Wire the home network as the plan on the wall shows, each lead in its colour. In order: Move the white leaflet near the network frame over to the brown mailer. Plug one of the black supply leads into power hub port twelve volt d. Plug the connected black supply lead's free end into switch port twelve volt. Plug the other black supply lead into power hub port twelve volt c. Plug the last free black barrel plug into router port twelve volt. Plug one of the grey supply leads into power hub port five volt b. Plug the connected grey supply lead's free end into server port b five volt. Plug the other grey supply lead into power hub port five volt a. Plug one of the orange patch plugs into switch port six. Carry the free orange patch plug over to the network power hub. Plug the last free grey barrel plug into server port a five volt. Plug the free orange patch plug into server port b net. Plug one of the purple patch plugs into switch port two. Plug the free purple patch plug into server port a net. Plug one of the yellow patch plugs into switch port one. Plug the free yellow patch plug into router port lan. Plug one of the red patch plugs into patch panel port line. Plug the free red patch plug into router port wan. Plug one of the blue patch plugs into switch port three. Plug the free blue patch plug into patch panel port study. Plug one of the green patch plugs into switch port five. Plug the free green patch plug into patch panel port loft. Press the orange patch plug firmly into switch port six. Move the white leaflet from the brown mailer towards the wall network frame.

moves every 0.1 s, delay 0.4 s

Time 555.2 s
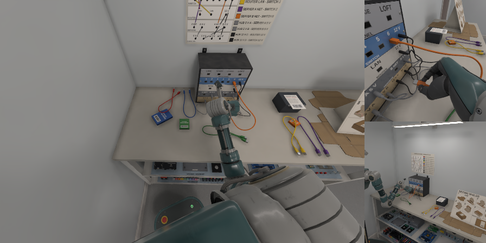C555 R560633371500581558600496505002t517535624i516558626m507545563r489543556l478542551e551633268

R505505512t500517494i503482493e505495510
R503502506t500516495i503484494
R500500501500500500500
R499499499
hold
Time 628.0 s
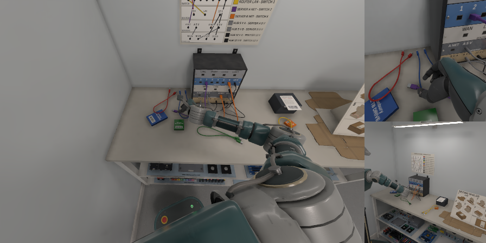C555 R497644374443577529545500589013t515527624i515566626m506543575r490540566l479539560e586600298

R494510502
R499509500
R499508499
R499507499
R499505499
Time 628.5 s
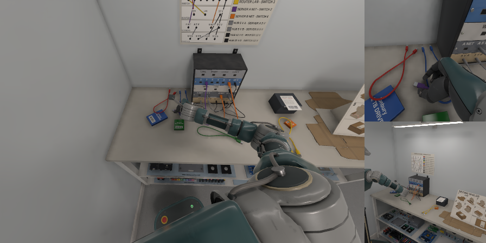C555 R490650378449583524542500591013t515527624i515566626m506543575r490540566l479539560e577603302

hold
hold
R500500499
R500499499t499503500i500496500
Rt499505500i500494500
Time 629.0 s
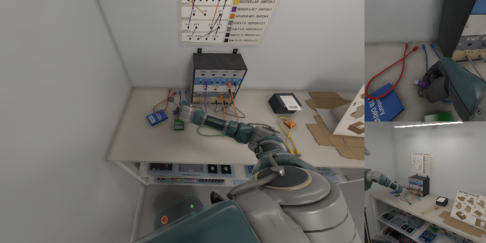C555 R490653378449583524543500590013t515527624i515566626m506543575r490540566l479539560e575605302

Ri501493500
Rt500505500i501493500
Rt500505500i501493500
Rt499500500i500496500
Rt500509497i501489496m500500499r500500499l500500499
Rt501519493i503481491m500500497r500500497l500500497
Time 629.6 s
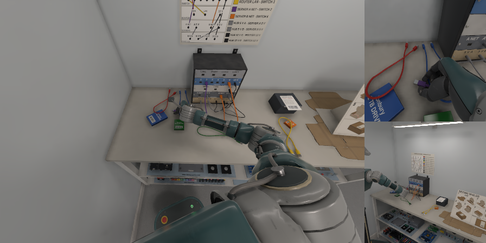C555 R490653378449583524543500590006t515531624i515560626m506543574r490540566l479539560e575605302

R499499499t501516495i502486494l501500497
R499494499t501512496i502490496m500500497r500500497
R500488498m500500497r500500497l501501498e503493504
R501484498m500500497l501500498
R502484497t501511497m500500497r500500497l500500498
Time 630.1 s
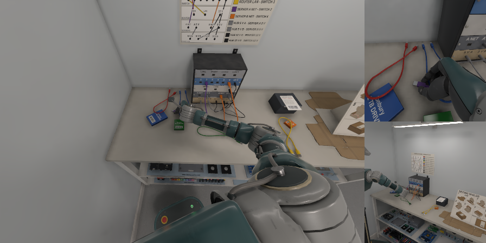C555 R490653378449583524543500590002t515532624i516556626m506543573r490540565l479539558e575605302

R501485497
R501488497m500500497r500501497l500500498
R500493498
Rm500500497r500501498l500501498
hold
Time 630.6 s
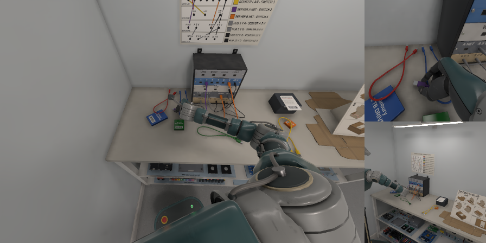C555 R490648378449583524543500590002t515533624i516557626m506544568r490540561l479540555e577603303

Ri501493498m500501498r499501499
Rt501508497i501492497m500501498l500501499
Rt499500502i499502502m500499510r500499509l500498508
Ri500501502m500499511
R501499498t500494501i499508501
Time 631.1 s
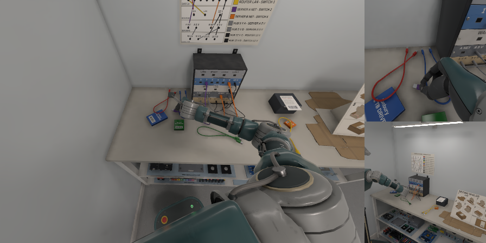C555 R491645377449583524543500590000t516539623i517550623m506544564r490541557l478540552e578602303

R507498496t500489500i498515500
R512496493
R515495492i499509500
R514496493
R509498495
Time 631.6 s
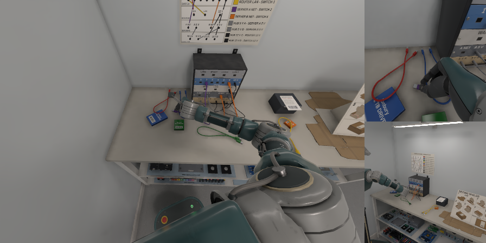C555 R491645377449583524543500590000t515537625i517553626m506543574r490540566l478538559e578602303

hold
hold
hold
hold
hold
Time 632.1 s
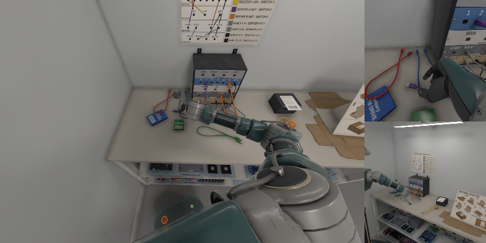C555 R497644375449583524543500590013t515527624i515566626m506544574r490540566l478539560e584599300

R500500499
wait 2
R499500500
R494503502500498500500
R487507505500496500500
R482512508500494501500
R481513509500493501500
R486513506e490503505
R492510502501498500500
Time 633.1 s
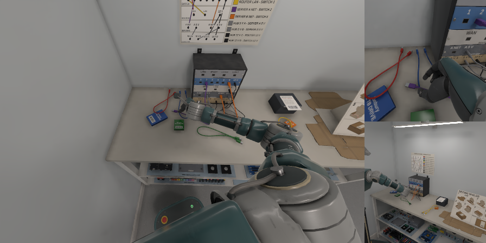C555 R496645375449583523542500591013t515527624i515566626m506544574r490540566l478539560e583599301

R497509500
R499508499
R500507499
R500505499
R500503499
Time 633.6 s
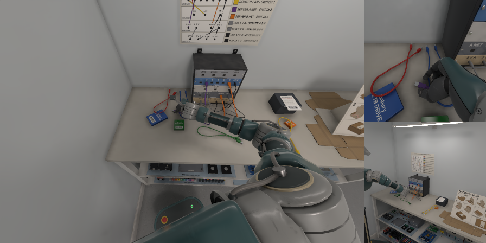C555 R489651378446582519534500594013t515527624i515566626m506544574r490540566l478539560e578602303

hold
hold
hold
Rt499504500i500497500
Rt499506500i500494500
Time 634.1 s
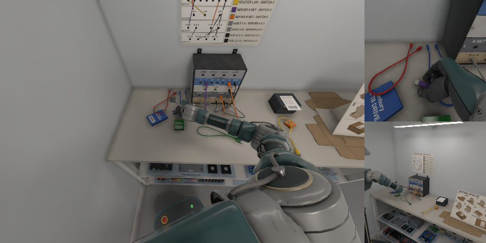C555 R489654379446582519534500594013t516527624i515566626m506544574r490540566l478539560e577603303

hold
Rt499506500i501493500
Rt499505500i501493500
Rt499506500i501493500
Rt499505498i501494498
Rt500515495i503485494m500500498r500500498l501501498
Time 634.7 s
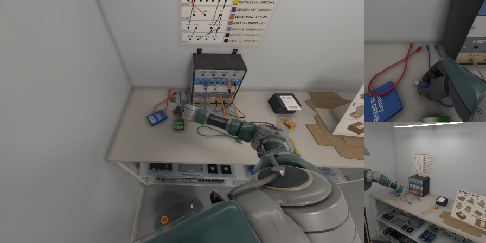C555 R489654379446582520534500594007t516531625i515562626m506544574r490540566l478539560e577603303

Rt501524490i504477489m500500497r500500497
Rt501527489i504475488m500500497r500500497l501501497
R500501499t501527489m500500497r500500497
R500496499m500500497r500500497l501500498
R500490499m500500497r500500497l500500498
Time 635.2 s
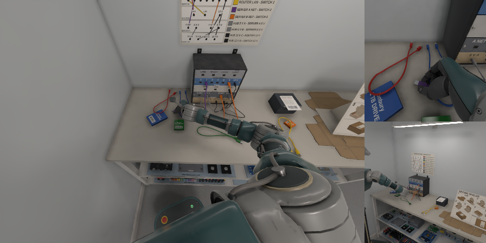C555 R489654379446582519534500594002t517533625i517557626m506544573r490540565l479539559e577603303

R501485498t501523491i504478490m500500497r500500497l500500498
R502483497t501516495i502485495m500500497l500500498
R501485496t501513496i502489496m500500497r500501497l500501498
R500489497i502488496m500500497l500501498
R500494498i502487495m500500497l500501498
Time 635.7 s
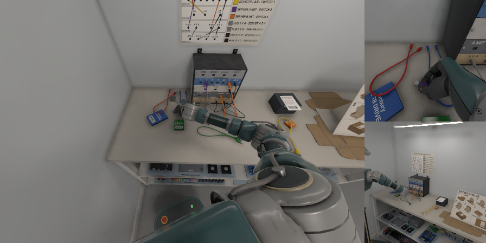C555 R489652379446582519534500594001t516534625i516556626m507544568r490540560l479540555e577602302

Rm500501498r499501499
hold
hold
R503494495499507500500t502516495i503484494r500501499l500501500
R507489491498514500500
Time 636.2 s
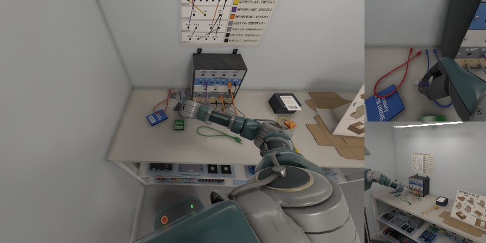C555 R490646378446582519534500594002t516534625i516557626m507544564r490541557l478541552e579600303

R509485486498518500500t502518494i503482493e498503499
R511484485499519500500t502522492i503479491
R513482484499520500500t502525490i504476489
R513483484498520501500t503527488i502472486
R512484485498520501500t508529486i499469483
R511485487498520500500t511531485i503467481
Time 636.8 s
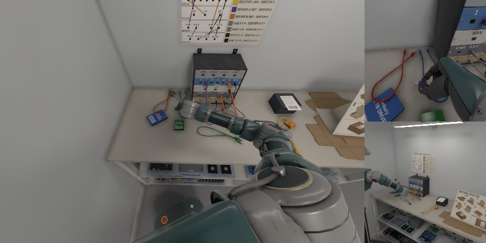C555 R493643375450583526548502587002t516534625i516557626m507545563r490543556l478542551e579601302

R511486489497520500500i506467482e488504505
R512488491497520500500t509533484
R513490494498520500500i507468483
R515492496499520500500
R519494500501519499500
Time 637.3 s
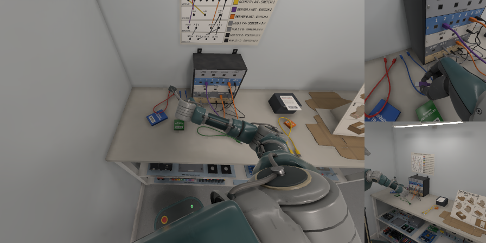C555 R500635369461583539575505565001t513535624i517557626m507545563r490543556l478542551e575605302

R522496504502519498500t501529487i506470485
R520499506502517497500t499521492i504478490m500500499r500501499l500500499e495499504
R512500508502513498500t498515495i503484494e501482517
R512500509502512498500e511454533
R515501509502515497500t499517494i502482493e510437540
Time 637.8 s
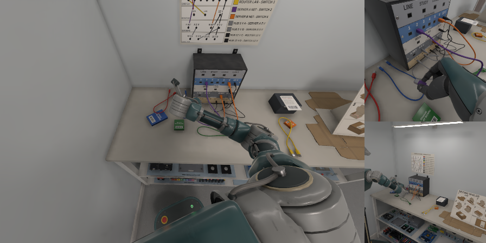C555 R508630367476584548593506536000t520536624i516557626m507545563r490543556l478542551e570607303

R518503510502517496500t500522491i503477490e501441535
R517504513501514497500t501526490i505474488r500500501e495463522
R517506517500509498500t501528487i505471485m500500501l501500501e498485509
R515508519499504499500t502528488
R512509520498501499500t499521492i504478491m500501500r500500499
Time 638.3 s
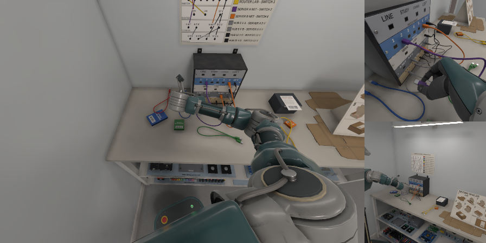C555 R517630372493583556599501510002t518535624i516557626m507545562r490543555l478542550e571592314

R508508518t499516495i503483494m500500499l500500499
R505506514
R502503508i503482493
Rt501518494i503480493m500500501l500500501
Rt502522492i504477490r500500501
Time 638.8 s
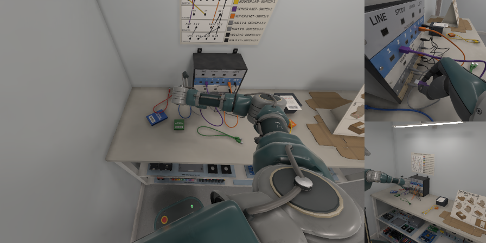C555 R526634381505583556600497495002t518535624i516557626m507545563r490543556l478542551e570583320

hold
Rt501518494i503481493l501500500
R500500499499500500500
Re498510496
R499499499e497522490
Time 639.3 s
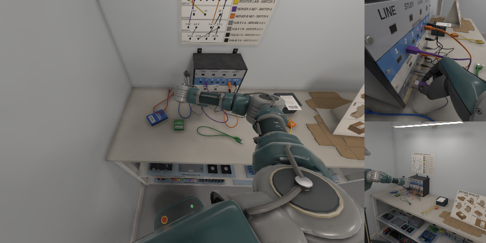C555 R528636385505583556600497495002t516535625i516557626m507545562r490543555l478542551e569583320

Rt502520493i504479492e496529486
Rt502523492i505476490e495529486
Rt502522492i504478490e493529485
R500500498t502518494i503481493e490529484
Re488529483
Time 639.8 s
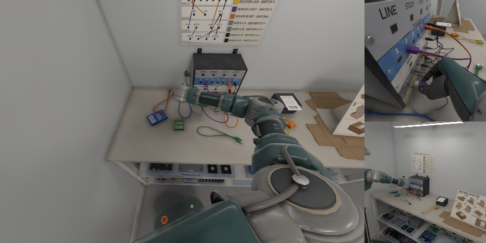C555 R527636385505583555600497495002t515534625i516557626m507545563r490543556l478542551e569587318

Re486528483
Re484527483
R500500499e481526482
R500500499500500499500e478526482
Re476524482
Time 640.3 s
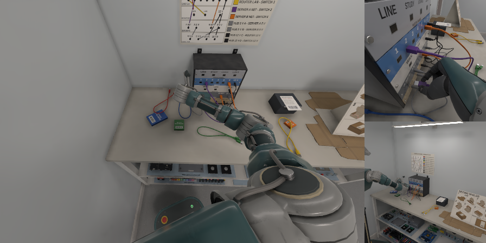C555 R527636385505584555600497496002t515534625i518557627m507545563r490543556l478542551e564602310

R499500498e474523481
Re475519482
R500500498
Rt502519494i501481492
hold
